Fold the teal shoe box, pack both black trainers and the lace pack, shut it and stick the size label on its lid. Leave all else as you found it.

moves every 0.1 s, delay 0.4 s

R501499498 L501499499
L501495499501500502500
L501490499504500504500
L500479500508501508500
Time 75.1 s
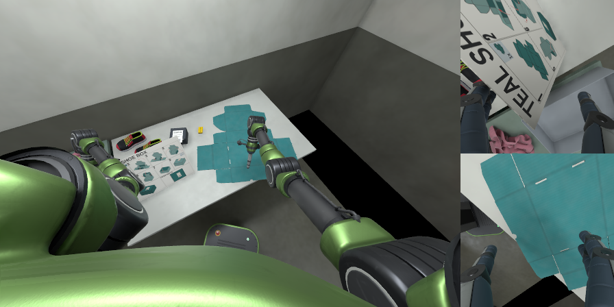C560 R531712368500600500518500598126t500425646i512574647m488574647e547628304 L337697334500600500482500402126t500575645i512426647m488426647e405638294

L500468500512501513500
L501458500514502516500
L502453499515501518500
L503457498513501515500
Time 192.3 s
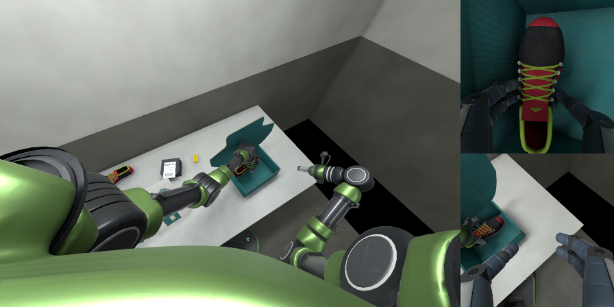C560 R596674330506585553599500489059t500461645i512537647m488537646e558659237 L527738364491594533553532422060t500539645i512462646m488463647e476646294

L499489499
L499479499
L500470498
L503461494
L506455489
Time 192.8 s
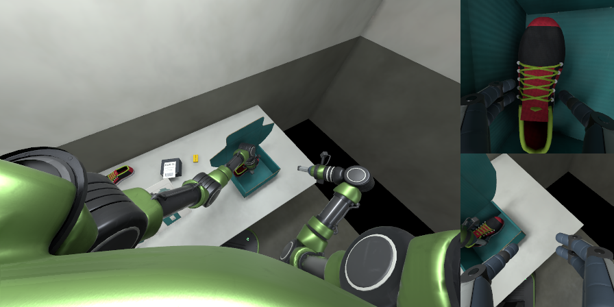C560 R596675330506585553599500489059t500461645i512537647m488537646e558659237 L527737364491594533553532422068t500543645i512458646m488458646e476646294

L511450481
L514449477
L513457478
L510468483
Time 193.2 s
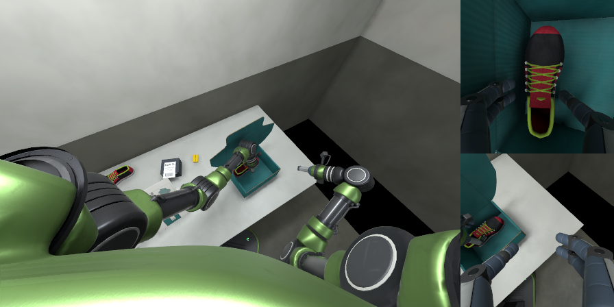C560 R596674330506585553599500489059t500461645i512537647m488537646e558659237 L527728363491594533553532422068t500543645i512458646m488458646e474648291

L505483490
L502492495
hold
hold
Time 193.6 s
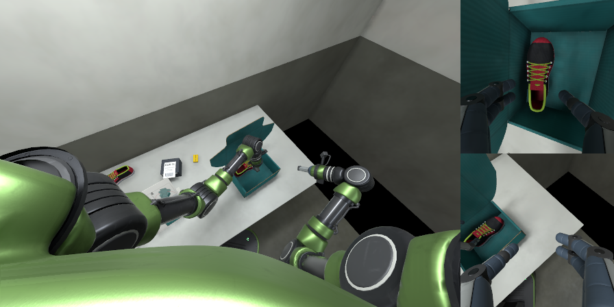C560 R596674330506585553599500489059t500461645i512537647m488537646e558659237 L532712357491594533553533422068t500543645i512458646m488458646e472651285

hold
L492500494t500504500i500496500m500496500
L483500487t500512500i500488500m500488500
L468502475t500513500i500487500m500487500
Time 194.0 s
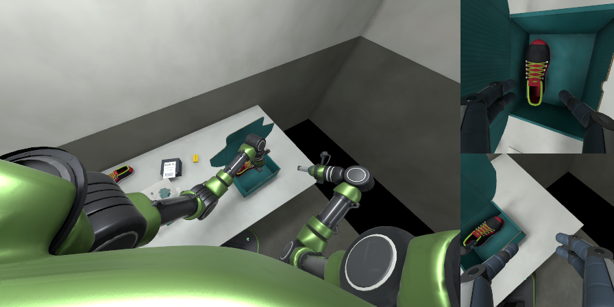C560 R596675330506585553599500489059t500461645i512537647m488537646e558659237 L533708355491594533553533422068t500543645i512458646m488458646e473651284

L455502466500499500500
L444502459500496500500
L439499457499493499500
L436495457499486498500
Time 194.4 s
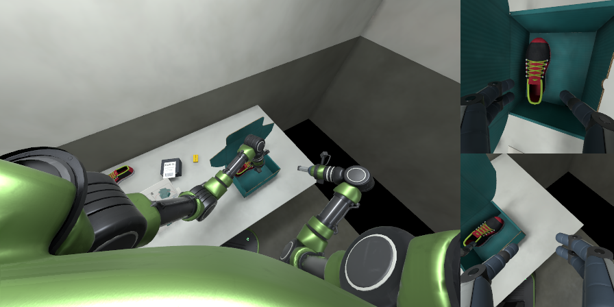C560 R596675330506585553599500489059t500461645i512537647m488537646e558659237 L531708353491594533553533422076t500547645i512454647m488454647e471652282

L435491460498479498500
L435485465498472497500
L435479469497468496500
L435472475498466496500
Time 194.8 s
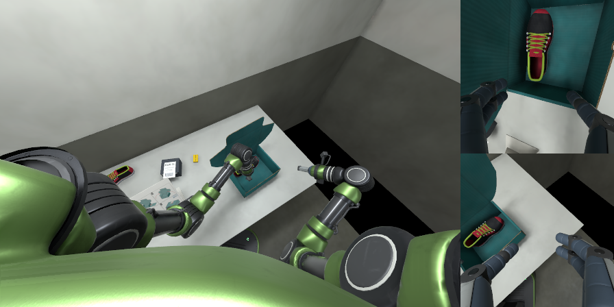C560 R596674330506585553599500489059t500461645i512537647m488537646e558659237 L515708341490594532556532424095t500556645i512445646m488445647e458658268

L435467480498465496500
L435464486499465496500
L435462492500465495500
L434462497501466495500
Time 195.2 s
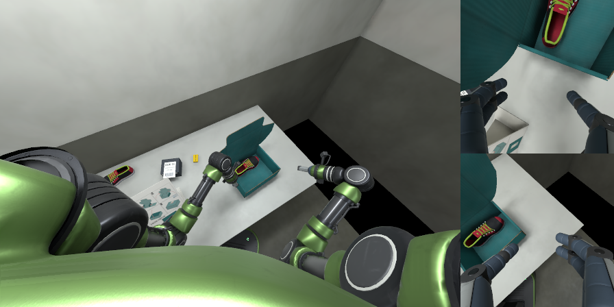C560 R596674330506585553599500489059t500461645i512537647m488537646e558659238 L492704328486595526577527442095t500556645i512445646m488445647e445658249

L433464502502466496500
L431468506502466496500
L429472510502465496500
L427477514503465496500
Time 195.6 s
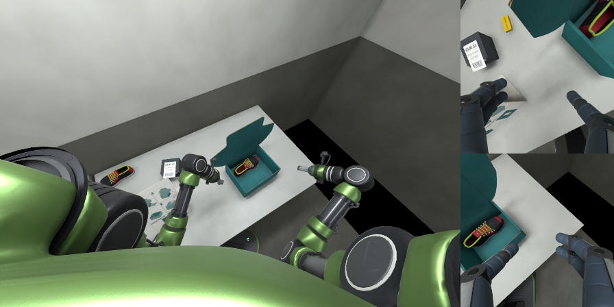C560 R596674331506585553599500489059t500461645i512537647m488537646e558659238 L470692322483597518595521478095t500556645i512445646m488445647e444656235

L426482516503465497500
L425488519503465497500
L424492520503465498500
L424497522503466498500
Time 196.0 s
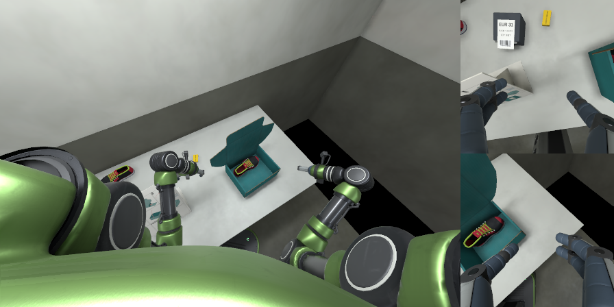C560 R596674331506585553599500489059t500461645i512537647m488537646e558659238 L447680324483598513597514519095t500556645i512445646m488445647e452656235

L424500522504466498500
L425504522505466498500
L425507521505465499500
L425510520505465500500
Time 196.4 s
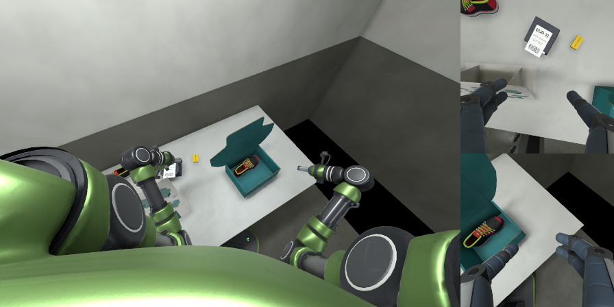C560 R596674330506585553599500489059t500461645i512537647m488537646e558659238 L422675329484598509582508557095t500556645i512445646m488445647e454658247

L425512519505465501500
L425515517506465501500
L425516515506465502500
L425518514506465502500
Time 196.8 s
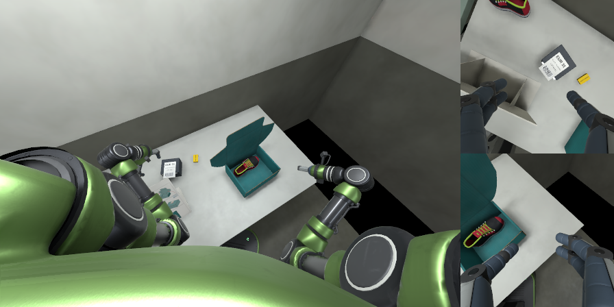C560 R596674330506585553599500489059t500461645i512537647m488537646e559659238 L397676336484598507552503585095t500556645i512445646m488445647e447659258

L425519513505466503500
L426521511505466503500
L430521509505468504500
L451515506503477504500
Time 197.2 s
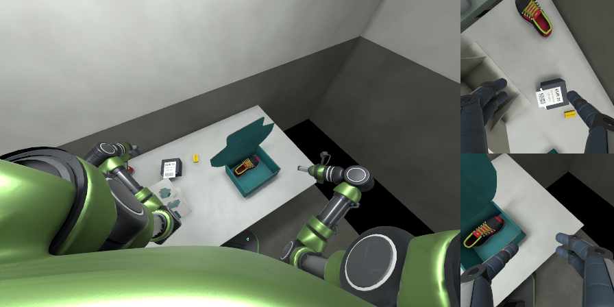C560 R596674330506585553599500489059t500461645i512537647m488537646e559659238 L371681342482598505513497599095t500556645i512445646m488445647e438658266

L474507504502488503500
hold
hold
hold
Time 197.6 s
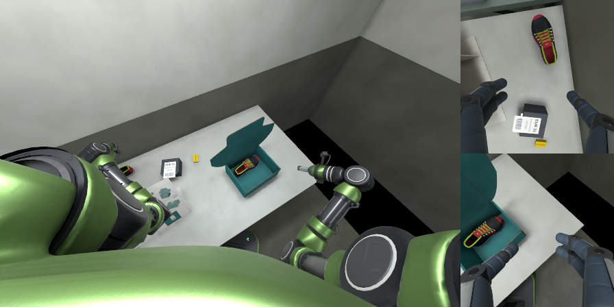C560 R596674330506585553599500489059t500461645i512537647m488537646e559659238 L346689346479598503473492596095t500556645i512445646m488445647e428655273

hold
hold
L501500499
hold
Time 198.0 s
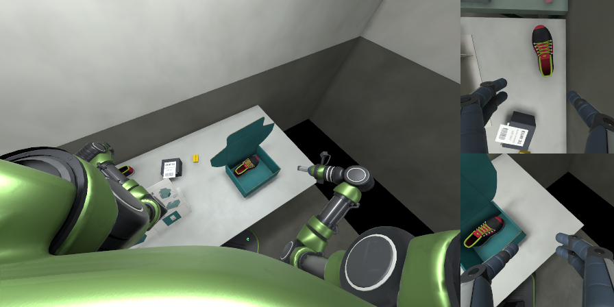C560 R596674330506585553599499489059t500461645i512537647m488537646e559659238 L340691347476597502463489592095t500556645i512445646m488445647e425654275

hold
L501499499
hold
hold
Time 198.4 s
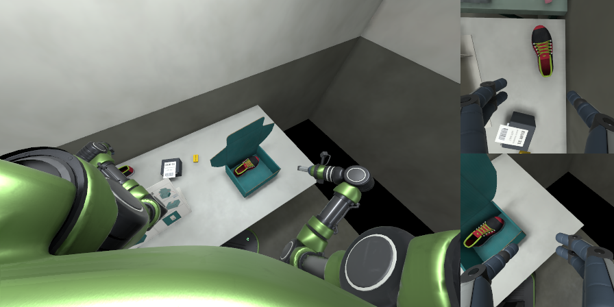C560 R596674330506585553599499489059t500461645i512537647m488537646e559659238 L340691347476597502463489592095t500556645i512445646m488445647e425654275

L477507501501489501500
L453516504502478502500
L436522505503474503500
L435522505503478503500
L447517504502485502500
L462511502
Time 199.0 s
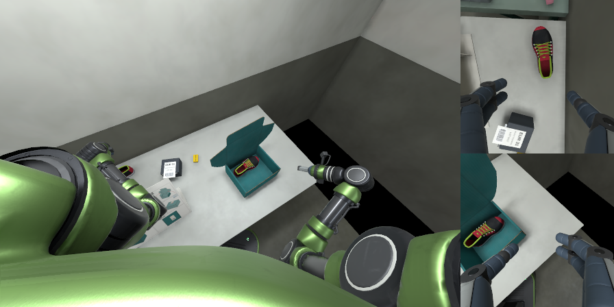C560 R596674330506585553599500489059t500461645i512537647m488537646e558659238 L336692347476597501458489590095t500556645i512445646m488445647e424653276

L480505500501496501500
hold
hold
L501499499500500501500
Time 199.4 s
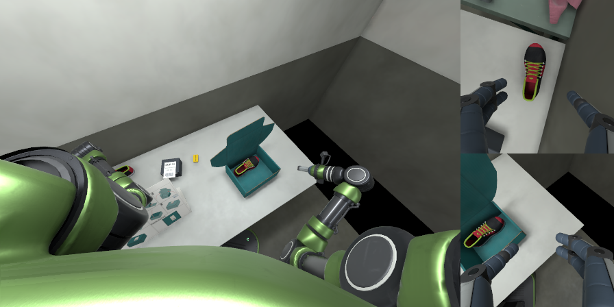C560 R596674330506585553599499489059t500461645i512537647m488537646e559659237 L316700349474597497437486576095t500556645i512445646m488445647e412646284

hold
hold
R500500499
R501505499e500505500 L501503499e500505500
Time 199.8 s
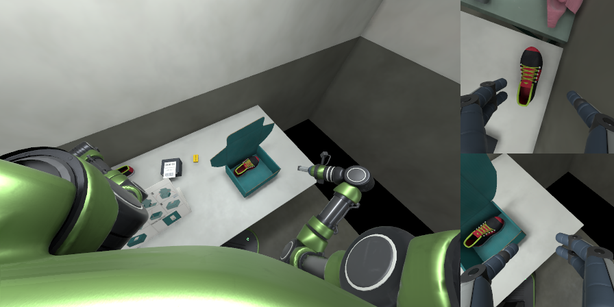C560 R596674330506585553599500489059t500461645i512537647m488537646e559659238 L312700349473596497436485575095t500556645i512445646m488445647e408644286

R501513498e500513500 L501511499e500513500
R501523498e500521500 L501522498e500521500
R501529499e499525499 L501529499e499525500
R501531499e499526499 L501530499e499525501
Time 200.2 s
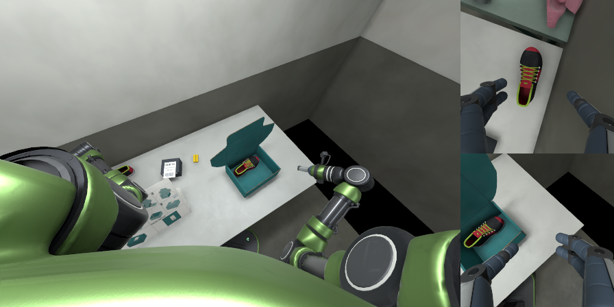C560 R596674330506585553599499489059t500461645i512537647m488537646e559659237 L312701349473596497436484575095t500556645i512445646m488445647e408644286

R501528499e500526500 L501527499e499525501
R501524499e501526501 L501523499e500526500
R501517499e502525502 L501516499e500525500
hold
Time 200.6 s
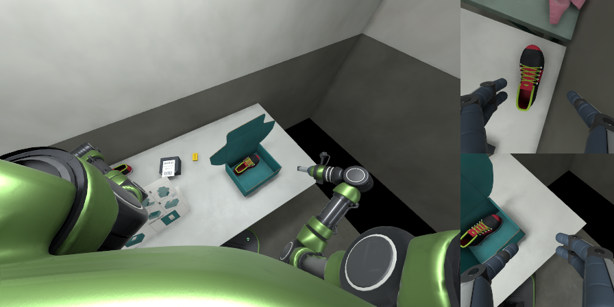C560 R596676330506585553599499489059t500461645i512537647m488537646e559658237 L312702349473596497436484575095t500556645i512445646m488445647e408642286

hold
hold
hold
hold
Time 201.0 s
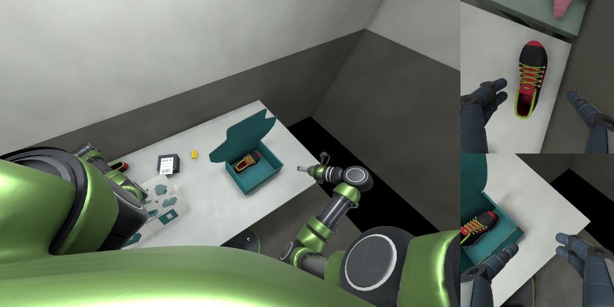C560 R596675330506585553599499489059t500461645i512537647m488537646e559658237 L312701349473596497436485575095t500556645i512445646m488445647e408643286

hold
L500505499500501500500t500493500i500505500m500505500
L500512499500502500500
L500523499500504500500i500505500m500505500
L500532499501504500500t500494500i500505500m500505500
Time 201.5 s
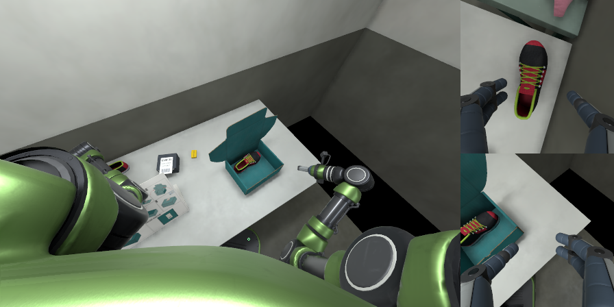C560 R596674330506585553599499489059t500461645i512537647m488537646e559659238 L312701349473596497436484575095t500556645i512445646m488445647e408644286

L500536499501504500500t500494500i500506500m500505500
L500536498501503500500t500494500m500505500
L501531498t500494500i500505500m500505500
L501527498500501500500t500494500i500505500m500505500
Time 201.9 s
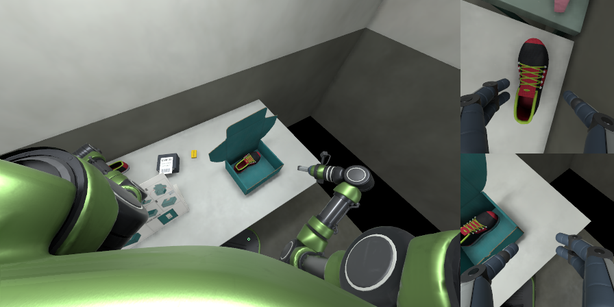C560 R596674330506585553599499489059t500461645i512537647m488537646e559659238 L312706349473596497438485577084t500550645i512449646m488449647e407643286

L501520499t500494500i500505500m500505500
L501513499t500495500i500505500m500505500
L501507499t500495500i500505500m500505500
Lt500495500i500505500m500505500
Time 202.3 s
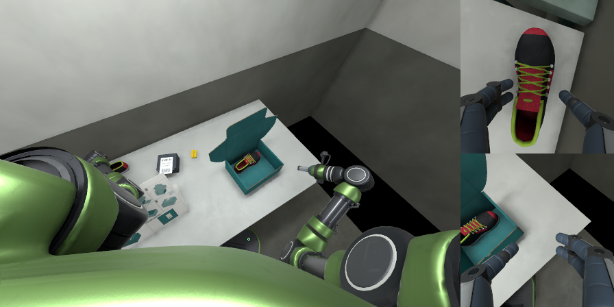C560 R596674330506585553599499489059t500461645i512537647m488537646e559659238 L312718349473596499441484579071t500543645i512455646m488455646e405641288

Lt500495500i500505500m500505500
Li500503500m500503500
Lt500485497i500511499m500511499
L501498499t500475493i500519497m500519497
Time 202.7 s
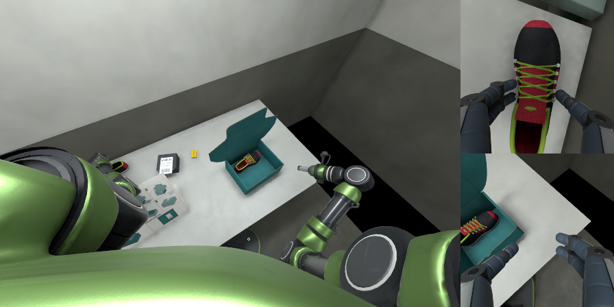C560 R596674330506585553599499489059t500461645i512537647m488537646e559659238 L312723349473596499441485579060t500537645i512460646m488460646e403639289

L501492499t500472491i500522496m500522496
L502484499t500472491i500524495m500524495
L505471502500502501500i500524495m500525495
L512462505500506500500
L527458511500513500500
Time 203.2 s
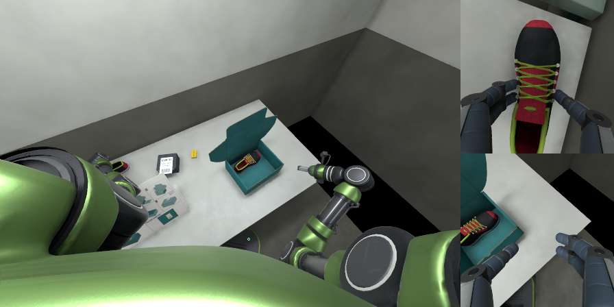C560 R596674330506585553599499489059t500461645i512537647m488537646e559659238 L312723349473596499441485579053t500533644i512463647m488462647e402639289

L541459518500519500500
L555463525499525500500
L563466528499529500500
L568469528499532499500
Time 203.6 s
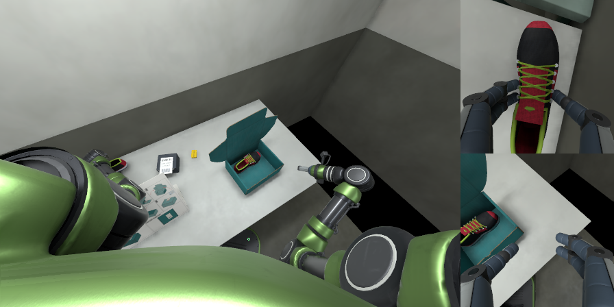C560 R596674330506585553599499489059t500461645i512537647m488537646e559659238 L314714350473596500444485581049t500531644i512465647m488465647e406642287

L571470527499533499500
L572470524499533499500
L573471521499533500500
L574472516499532500500
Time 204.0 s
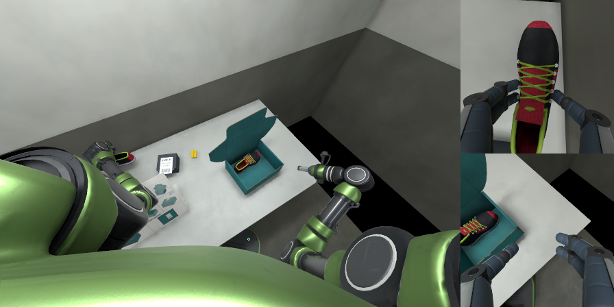C560 R596674330506585553599499489059t500461645i512537647m488537646e559659238 L332701359474596506470485594048t500531644i512465647m488465647e417649283

L576473512499532500500
L577475507499532499500
L578476502499533499500
L578480496498533499500
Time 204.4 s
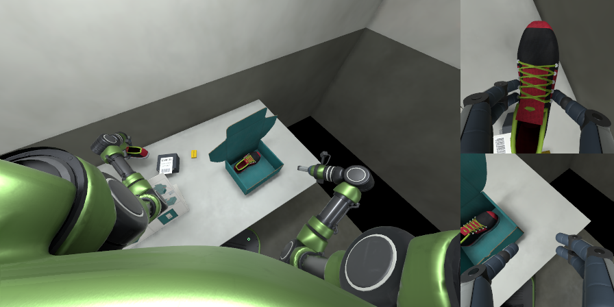C560 R596674330506585553599499489059t500461645i512537647m488537646e559659238 L357692368478596515508487599048t500531644i512465647m488465647e425652280

L578484491498533500500
L578490485499533500500
L577497481499532500500
L575505476499532500500
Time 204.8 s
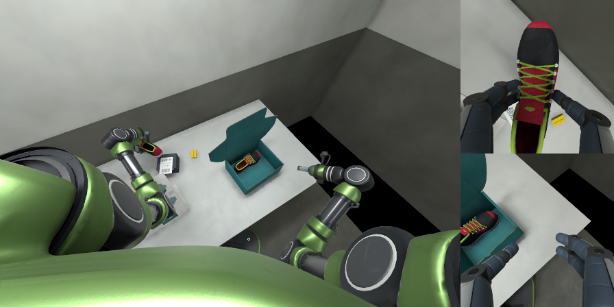C560 R596674330506585553599499489059t500461645i512537647m488537646e559659237 L383683370484597520544488589048t500531644i512465647m488465647e433655277

L573514472499532500500
L569524468499533500500
L564532465499533500500
L559539462499532500500
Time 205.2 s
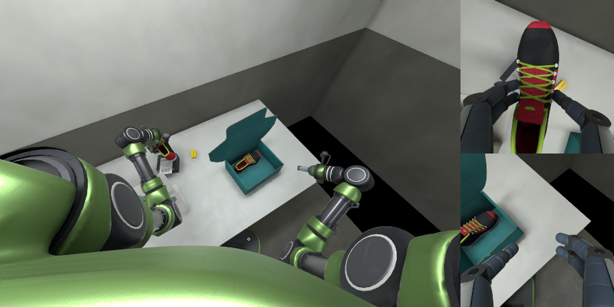C560 R596674330506585553599499489059t500461645i512537647m488537646e559659237 L410680366492597523575490566048t500531644i512465647m488465647e440657271

L555543460499532500500
L551544457500532500500
L549543454500532501500
L549538450500532501500
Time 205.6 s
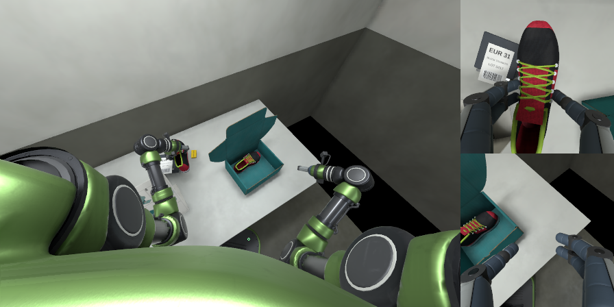C560 R596674330506585553599500489059t500461645i512537647m488537646e558659238 L433688355500597524594492533048t500531644i512465647m488465647e447659260

L549530446500532501500
L549518444500532500500
L549507442501532500500
L549492442503532499500
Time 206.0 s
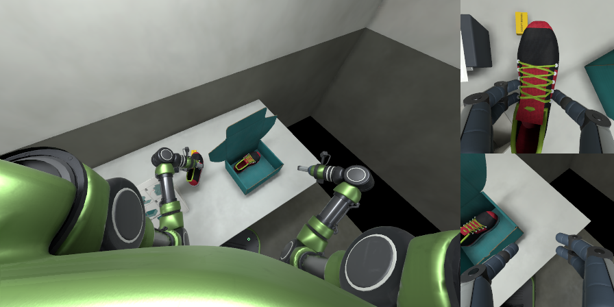C560 R596674330506585553599500489059t500461645i512537647m488537646e558659238 L451704341507597522600493495048t500531644i512465647m488465647e451658248

L549481443504532499500
L549469447506532497500
L549462452507530496500
L552457461506526496500
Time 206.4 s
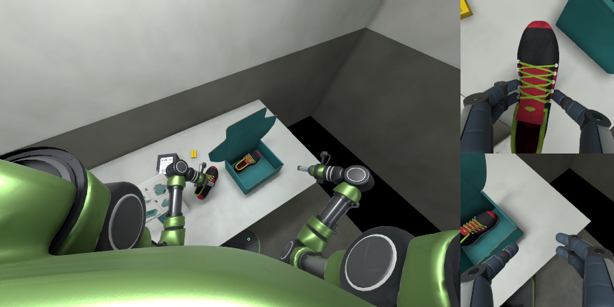C560 R596674331506585553599500489059t500461645i512537647m488537646e558659238 L468710322514597519591495458048t500531644i512465647m488465647e451656234

L555454470504521496500
L560456484500514498500
L563460498498508500500
L565469517496503502500t500476493i500522494m500522494
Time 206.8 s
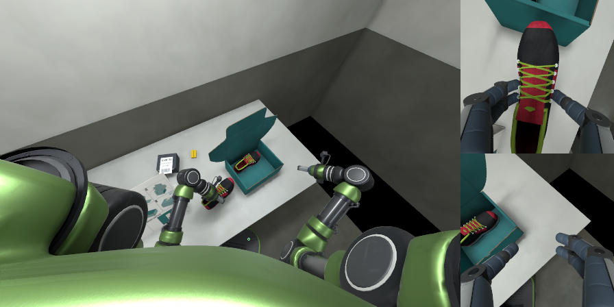C560 R596674331506585553599500489059t500461645i512537647m488537646e558659238 L486700304523595519569498428048t500531644i512465647m488465647e442653223

L564478531496500502500
L560488546497499502500
L555496555
L547503562499500501500
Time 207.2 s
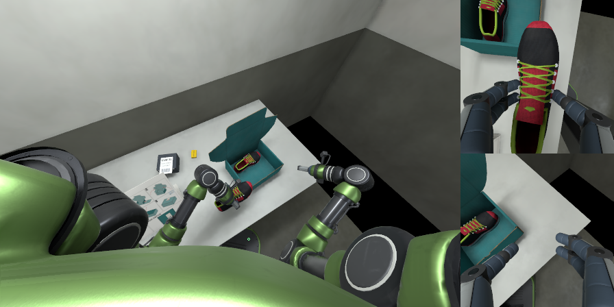C560 R596674331506585553599499489059t500461645i512537647m488537646e559659238 L506686299527595516556498417048t500531644i512465647m488465647e435655233

L540507566499500502500
L532510568499500502500
L526510566499500502500
L518509554499500501500
